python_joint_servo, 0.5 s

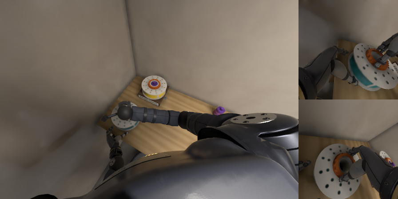R joints 27 10 -64 102 -4 -88 64, 448 33 90, 0 0 -100, 100 3 0, 86, tips 15 -4 125, 24 97 125, 6 96 125, -10 43 56, -22 42 51. L joints -33 10 -27 109 -67 -34 145, 360 102 35, 65 -53 -54, -60 -80 7, 96, tips 15 12 123, 23 -105 125, 6 -106 125, -10 -40 66, -21 -39 59. Torso joints 877. Base. Head -20 57. Camera 115 -24 714, 51 -19 -84, -34 -94 0
right.servo_j([0.466, 0.182, -1.125, 1.789, -0.076, -1.529, 1.113])
right.gripper.move(0.086)
right.move_thumb(0.015, -0.004, 0.125)
right.move_index(0.024, 0.097, 0.125)
right.move_middle(0.006, 0.096, 0.125)
right.move_ring(-0.010, 0.043, 0.056)
right.move_little(-0.022, 0.042, 0.051)
left.servo_j([-0.571, 0.171, -0.465, 1.898, -1.172, -0.585, 2.524])
left.gripper.move(0.096)
left.move_thumb(0.015, 0.012, 0.123)
left.move_index(0.023, -0.105, 0.125)
left.move_middle(0.006, -0.106, 0.125)
left.move_ring(-0.010, -0.040, 0.066)
left.move_little(-0.021, -0.039, 0.059)
torso.move(0.877)
base.move(0.000, 0.000, 0.000)
head.move(-0.351, 1.002)

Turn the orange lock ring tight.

right.servo_j([0.423, 0.019, -1.078, 1.686, -0.271, -1.795, 1.392])
right.gripper.move(0.093)
right.move_thumb(0.015, -0.008, 0.124)
right.move_index(0.024, 0.101, 0.125)
right.move_middle(0.006, 0.100, 0.125)
right.move_ring(-0.011, 0.042, 0.056)
right.move_little(-0.021, 0.041, 0.051)
left.servo_j([-0.572, 0.169, -0.465, 1.896, -1.177, -0.584, 2.528])
left.move_thumb(0.015, 0.013, 0.123)
left.move_index(0.024, -0.107, 0.124)
